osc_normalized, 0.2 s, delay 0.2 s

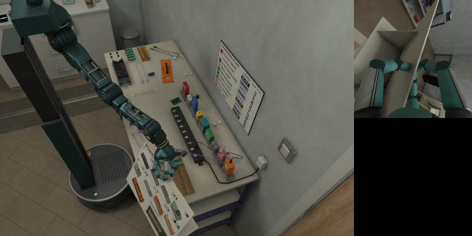R 339 -661 241, -28 -75 -61, -84 -11 52, 0, tips 0 -12 136, 5 3 137, -5 3 138. Base. Camera 193 -1159 1298, 24 59 -77, 93 -36 1

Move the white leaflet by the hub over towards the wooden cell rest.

[-0.004, 0.002, -0.001, 0.000, 0.000, 0.000, 0.64, 0.000, -0.060, 0.020, 0.085, 0.047, 0.029, -0.085, 0.047, 0.029, 0.000, 0.000, 0.000]
